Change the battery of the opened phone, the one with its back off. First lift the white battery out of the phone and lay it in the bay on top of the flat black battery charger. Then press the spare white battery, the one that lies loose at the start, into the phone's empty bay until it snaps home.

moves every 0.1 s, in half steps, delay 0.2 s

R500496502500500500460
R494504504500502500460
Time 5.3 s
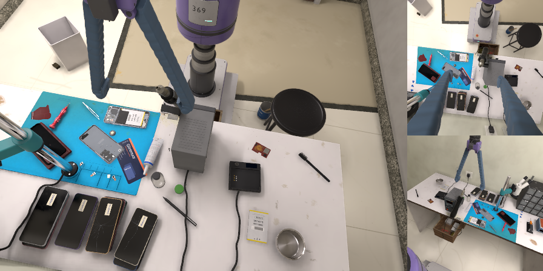C564 R471629336500600500599500483190e493462423

R482514505500504500460
R470526508500510500460
R460536510500520500481
R455544514500528500500
R449552519498532500500
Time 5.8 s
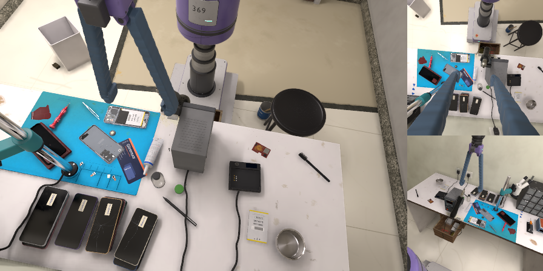C564 R465635337500600501597500475130e489465421

R447556523498534502500
R449558527500536502500
R456560532500536502500
R460562536500534502500
R466560542500534502500
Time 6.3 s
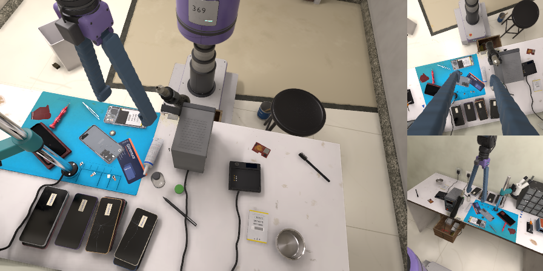C564 R453649343501600501585499448130e481469417

R470560544498536502500
R470560548500536502500
R469558550500534502500
R466558546500534502500
R468560546500534502500
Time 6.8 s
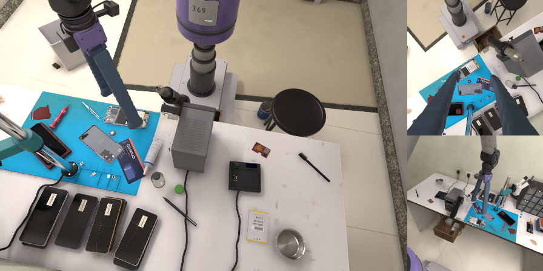C564 R442669355501600500561499420130e470476414

R470564544500534502500
R474566535500536502500
R479564527500532502500
R487556517500526502500
R493544510500516502500
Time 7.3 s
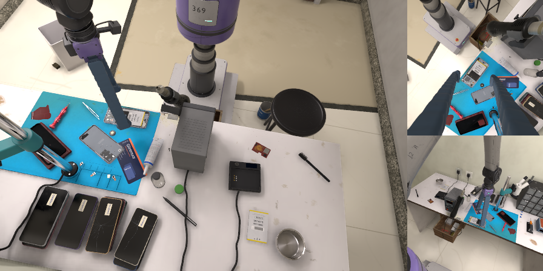C564 R435687365501600500532500405130e459485409

R496534506
R500518504500502500500
R500506502
hold
hold
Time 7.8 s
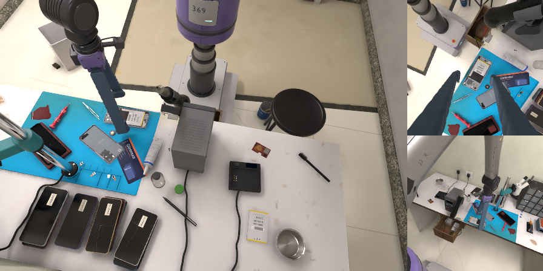C564 R434695367500600500524500403130e456491406

hold
hold
hold
R502494502
hold
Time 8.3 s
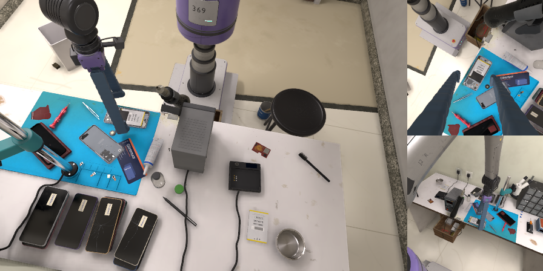C564 R434695367500600500524500403130e456491406

R500494502
hold
hold
R500498502500500500472
R500502500
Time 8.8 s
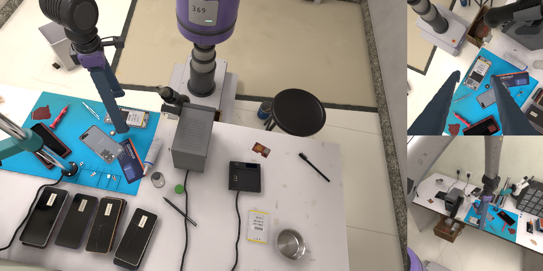C564 R434695367500600500524500403130e456490406

R500504498
R502506498
R502506498
R500506500
R500506500
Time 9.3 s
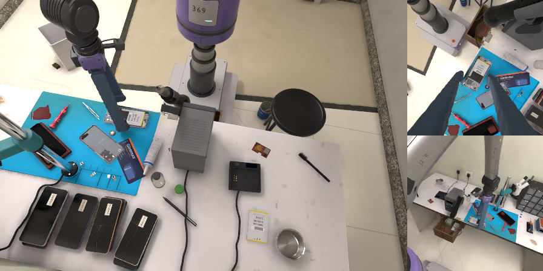C564 R434697366500600500524500403102e456492405

R500508502
R500508502
R500506502
R500506500
R500504500
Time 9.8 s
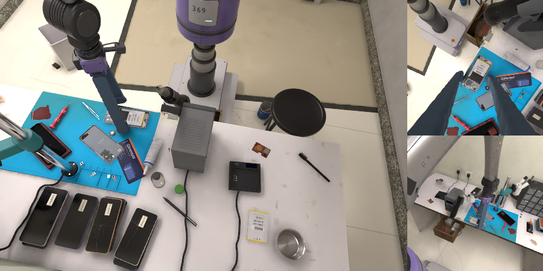C564 R434700366500600500524500403102e455494403

R500502500
R500500502
R500502502
R500498502
hold
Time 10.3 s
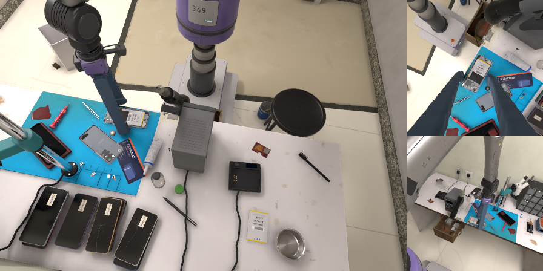C564 R434701366500600500524500403102e455495403

hold
hold
hold
hold
R500496502500498502500
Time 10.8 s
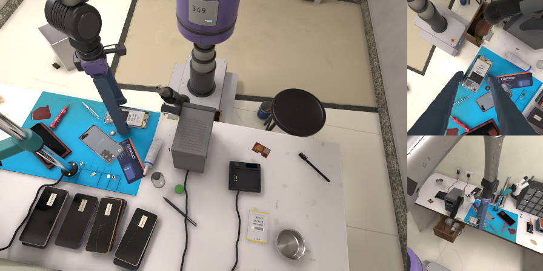C564 R434701366500600500524500403102e455495403

R500498502500490502500
R502498500500480500500
R502500502500472500500
R504498502500466500500
R506500502502462500500
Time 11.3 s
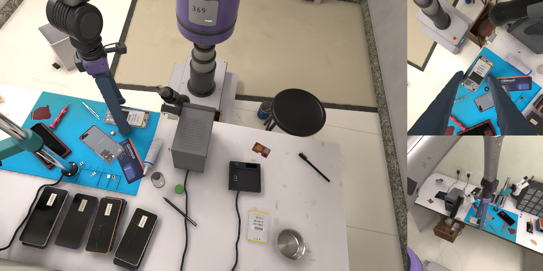C564 R434701366499600500537500407102e455495403

R512500503502460500500
R516500505500460500500
R516500505500462500500
R512500501500462500500
R512500499502460500500
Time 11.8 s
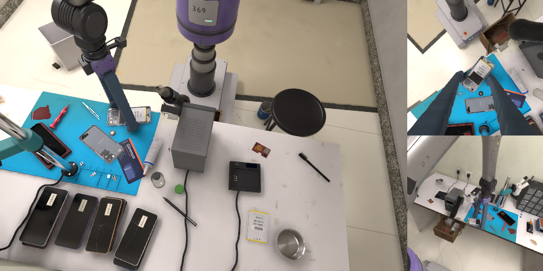C564 R437701367499600499567500425103e457494402

R512500499502460500500
R512500499500462500500
R512500499500462500500
R510500499500460500500
R508500498500460500500
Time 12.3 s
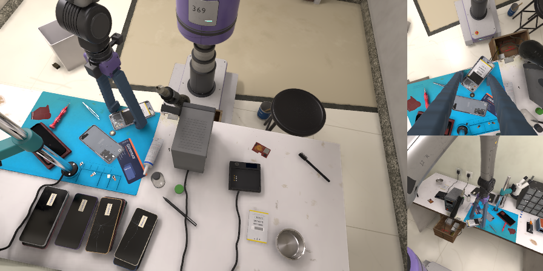C564 R440701366500600500589500454103e458494401

R510500497500462500500
R510500495500462500500
R508500496500462500500
R508500496500462500500
R508500496500460500500
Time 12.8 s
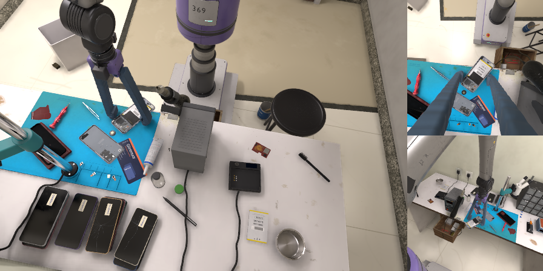C564 R442701365500600499599500488103e460494401

R506500496500460500500
R506500496500462500500
R506500498500462500500
R506500496500460500500
R506500498500460500500
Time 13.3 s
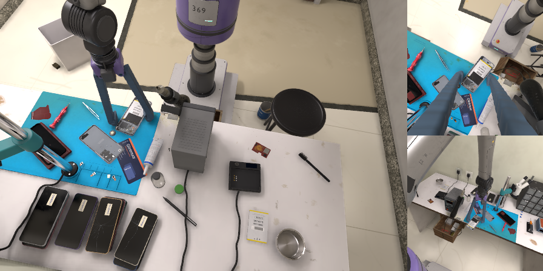C564 R444701363500600500597500524103e461494400

R506500498500462500500
R506500500500466500500
R504500500500470500500
R504500502498476500500
R504498502498484500514
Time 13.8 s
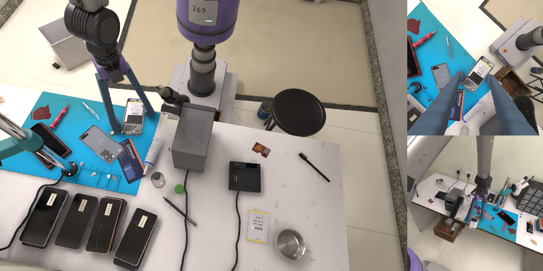C564 R445701363500600500584500555103e462494399

R500488504500496500500
R500474502500510500500
R500460500500522500500
R500452502500528500500
R500458500500528500500
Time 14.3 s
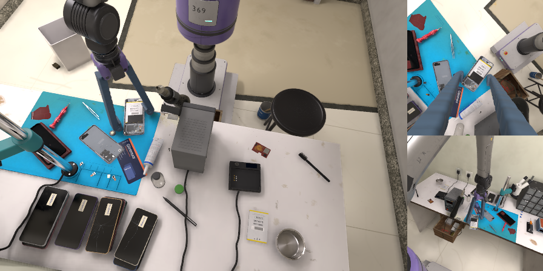C564 R445696363500600499585500553103e464491402

R500470502500524500500
R500482500
hold
hold
hold
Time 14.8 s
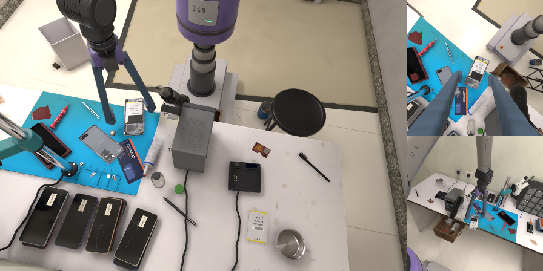C564 R445690363500600499592501539117e466486405

hold
R500492504500508494460
R500488504499514490460
R500484504499520486466
R502482504499524482500
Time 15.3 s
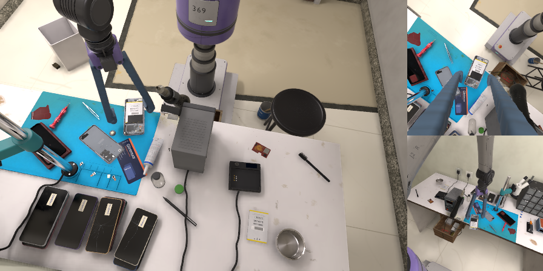C564 R445689363503600499594497534082e464486406

R502484504501526478500
R500484504501528476500
R500484502501530476500
R500482504503530476500
R502484506503528476500
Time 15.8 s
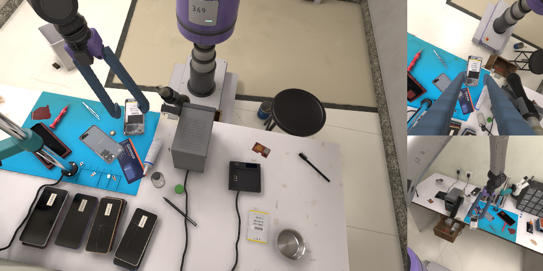C564 R446685363522597497597478509074e452487412

R502486502505528478500
R502486504505528476500
R500486504507528476500
R498488506507528476500
R502488506507528476500
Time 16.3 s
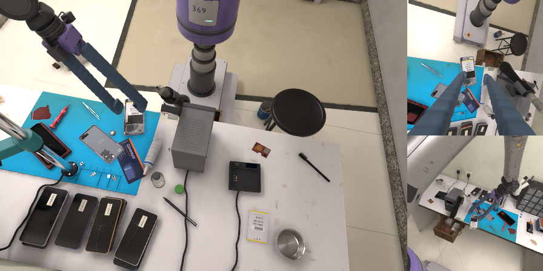C564 R446681364541591493589458482074e439493416

R502488502509528478500
R502490504509528476500
R502490504509526476500
R500490504511526475500
R500488504511526475500
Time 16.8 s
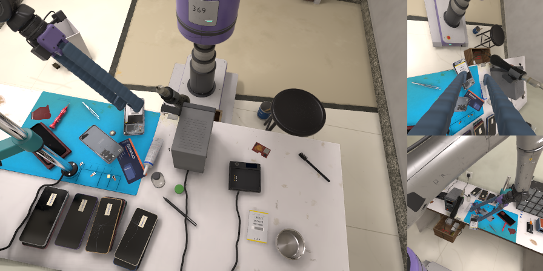C564 R446679365558580487570443457074e427502419

R502490504511526475500
R500492504511526475500
R502492504511526475500
R500492504511526473500
R500494504511524473500
